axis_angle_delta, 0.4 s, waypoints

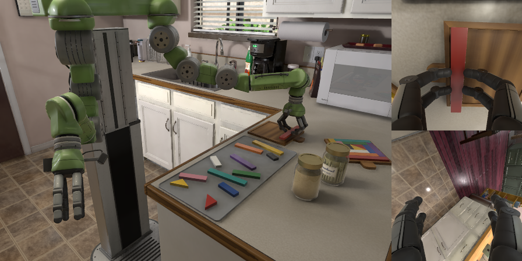R 468 -462 1090, 51 -35 -79, 72 -32 61, 126, tips 18 -74 147, 18 74 147, -18 74 147, -18 -74 147. L 570 522 991, 0 2 -100, -100 4 0, 18, tips 18 18 131, 18 -16 131, -18 -16 131, -18 18 131. Base. Camera 1008 -638 1517, -61 68 -41, 75 66 0

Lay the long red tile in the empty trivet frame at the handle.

right position: 0.0 0.0 0.0; rotation: 0.79 0.61 0.03 0.1; index: 0.0 0.0 0.0; middle: 0.0 0.0 0.0; ring: 0.0 0.0 0.0
left position: 0.1 -0.2 -1.0; rotation: 0.97 -0.25 0.00 1.4; gripper: 0.4; thumb: 0.0 -0.6 -0.3; index: 0.0 1.1 -0.6; middle: 0.0 1.1 -0.5; ring: 0.0 -1.4 -0.8
base: 0.0 0.0 0.0
